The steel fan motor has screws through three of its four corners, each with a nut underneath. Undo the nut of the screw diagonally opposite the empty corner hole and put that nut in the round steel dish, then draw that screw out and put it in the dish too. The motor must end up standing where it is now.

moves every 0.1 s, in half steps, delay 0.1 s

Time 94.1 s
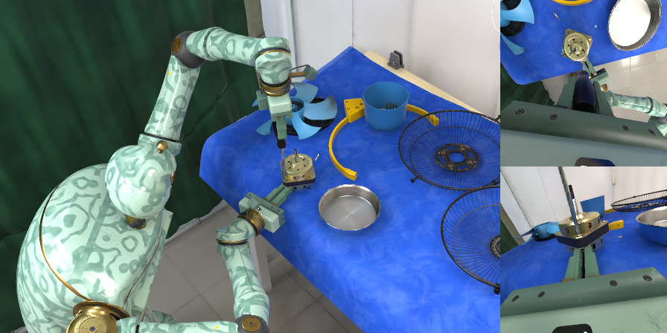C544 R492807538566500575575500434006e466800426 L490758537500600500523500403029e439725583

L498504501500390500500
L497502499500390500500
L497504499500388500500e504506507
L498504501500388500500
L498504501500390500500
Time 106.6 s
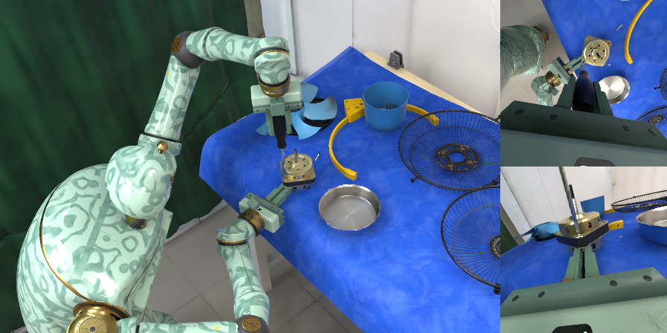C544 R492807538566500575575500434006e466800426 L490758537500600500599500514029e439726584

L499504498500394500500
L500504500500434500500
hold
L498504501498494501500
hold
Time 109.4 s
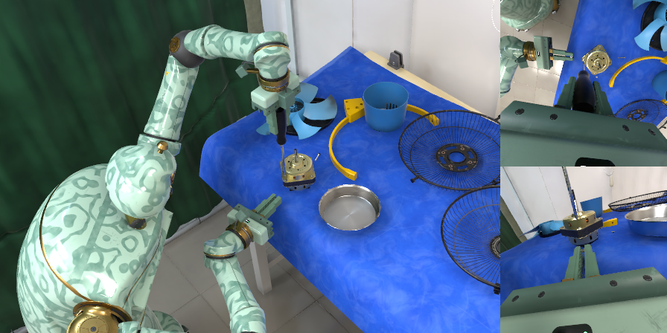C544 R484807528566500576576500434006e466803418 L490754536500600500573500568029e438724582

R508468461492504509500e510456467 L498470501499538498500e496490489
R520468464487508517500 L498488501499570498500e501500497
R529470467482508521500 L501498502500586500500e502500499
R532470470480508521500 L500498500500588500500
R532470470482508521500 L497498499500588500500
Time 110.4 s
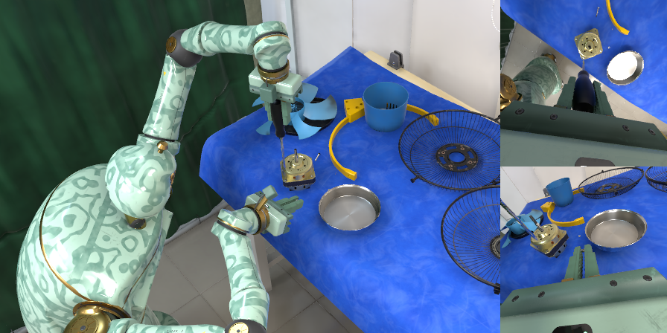C544 R500792511568541561566503425006e467771406 L490749537500600500582500443029e437721579

R558504496482510521500 L500498500500590500500e504502499
R561508499482510521500 L500498500500590500500
R563508500482508521500 L500498500500588500500
R563506500482508521500 L499496498500582500500
R557510500482510521500 L497498499499552498500
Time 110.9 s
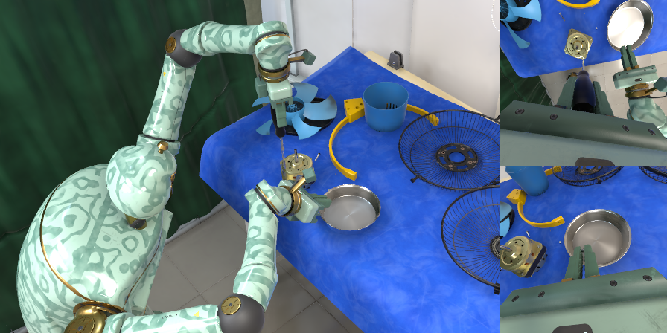C544 R517794510561564547559502420006e467761414 L490749537500600500512500401029e437721578

R549516501483508518500
R537520505490504509500 L498498501500504500500
R527526506
R519532506
R513532508
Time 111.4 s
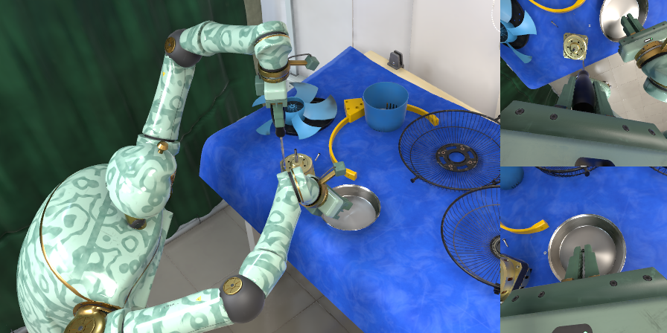C544 R528800511556574537556500417006e467763426 L490749536500600500496500400029e437720578

R506520506
R503506501
hold
hold
R497502499
R497508499
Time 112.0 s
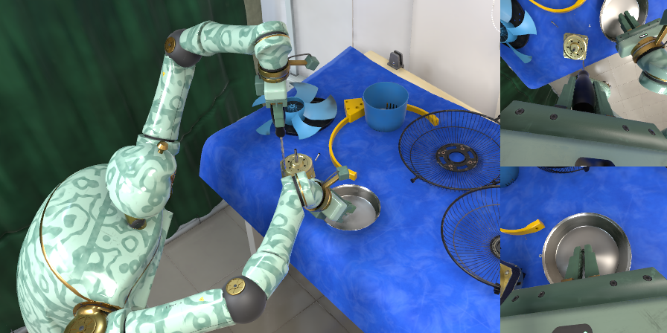C544 R529804513556574538556500417006e467766428 L490749537500600500496500400029e437720578

R498510501
R500508500
hold
R497500499500500500516
R498498501
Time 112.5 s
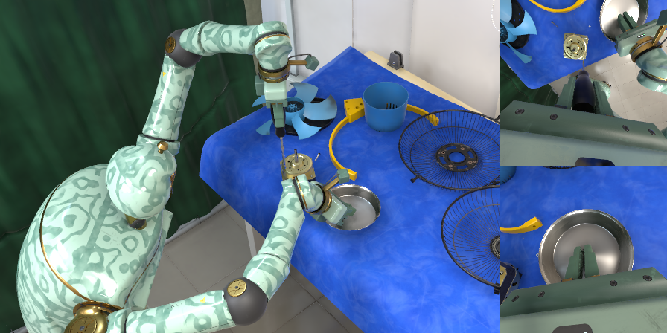C544 R529806513556574538556500417006e467768427 L490749536500600500496500400029e437720578

hold
hold
hold
hold
R497494499
R490470495
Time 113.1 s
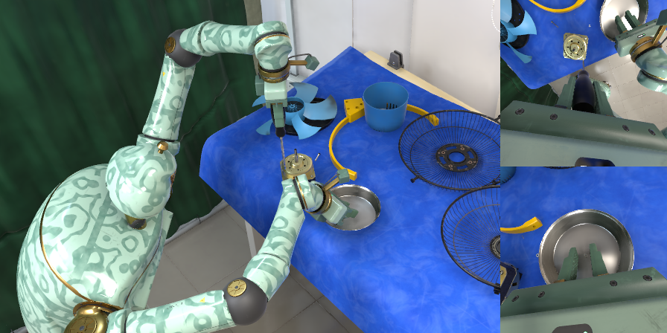C544 R529806513556574538556500417022e467768427 L490749536500600500496500400029e437720578

R484444489
R479438480
R477446476
R480452471
R480456473e491464473
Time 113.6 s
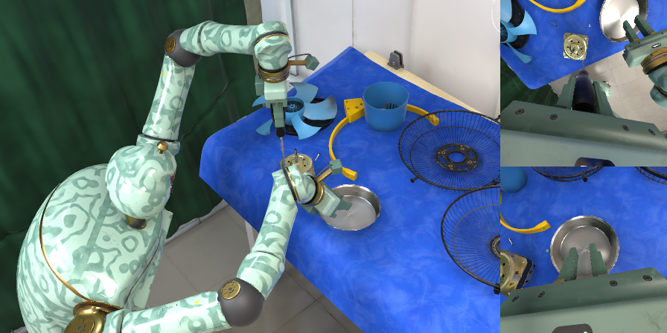C544 R525793508556574538556500417022e466761422 L490749536500600500496500400029e437720578

R487470485e493476485
R494488496
hold
hold
R490492482508494491514
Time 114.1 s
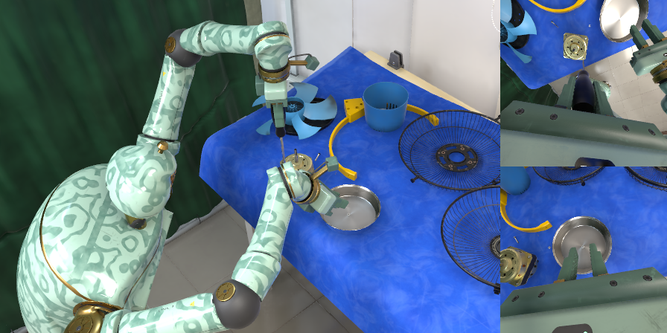C544 R523788505556574538556500417022e465756419 L491749537500600500496500400029e437720578

R480484465515488482500
R477480455521484480500
R477480457523482480500
R476482459523482480500
R475482458520484479500
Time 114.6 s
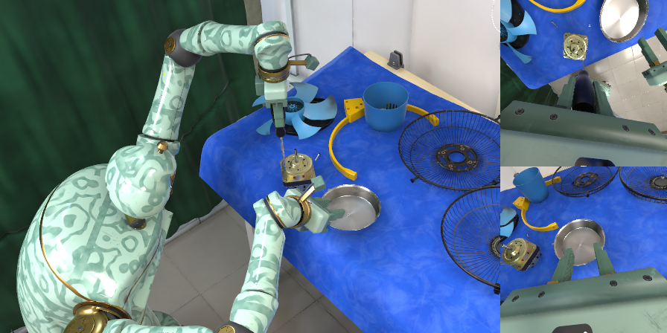C544 R518784496561557555566503425036e464762400 L490749537500600500496500400029e437720578

R475480458520484479500
R475480458521482480500
R475480458521482480500
R474480458522484478500
R473480456522484478500 L498498501
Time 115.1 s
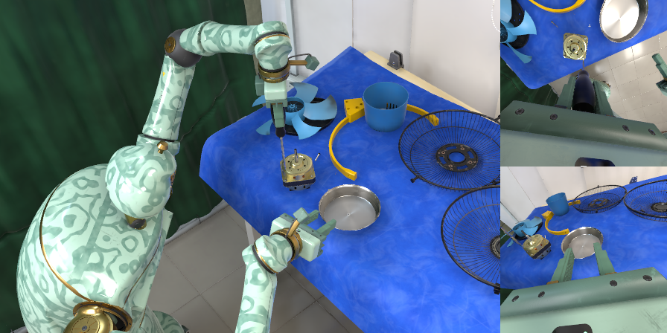C544 R511779484560533573577502436036e458774379 L490749536500600500496500400029e437720578

R476482459519484481500
R486488475513490487500
R493494492
hold
hold
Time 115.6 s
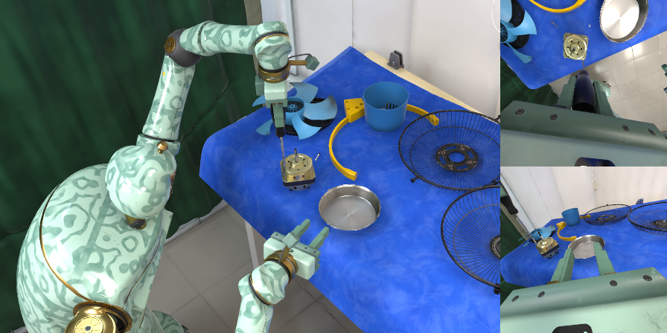C544 R507776477556517581582500443036e451783368 L491749536500600500496500400029e437720578

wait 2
R500498500
R502492499504500499500
R504482499507500496500e499496496
R505472496512500492500e496494495
R506462494518500490500e494498494
